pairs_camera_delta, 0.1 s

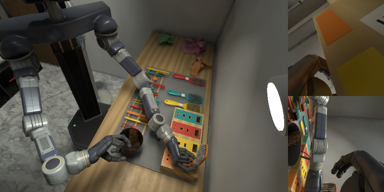R -72 213 632, 86 39 34, 30 -91 29, 34, tips 15 22 124, 23 71 125, 6 71 125, -10 41 66, -21 39 60. L 217 289 716, 94 34 -6, 31 -75 59, 20, tips 16 -28 125, 23 -63 125, 7 -61 125, -10 -43 56, -22 -42 51. Base. Camera 850, 4 -63 -78

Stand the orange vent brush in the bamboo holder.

R: position x=+0 y=+0 z=+0 grip=-1 thumb thumb_x=+0 thumb_y=+0 thumb_z=+0 middle middle_x=+0 middle_y=+0 middle_z=+0 ring ring_x=+0 ring_y=+0 ring_z=-1 little little_x=+0 little_y=+0 little_z=+0 | L: position x=+0 y=+1 z=+1 grip=-14 thumb thumb_x=+0 thumb_y=-6 thumb_z=-2 index index_x=+0 index_y=+4 index_z=-1 middle middle_x=+0 middle_y=+4 middle_z=-2 ring ring_x=+0 ring_y=+0 ring_z=+0 little little_x=+1 little_y=+1 little_z=+1 | base forward=+0 left=+0 turn_left=+0.0
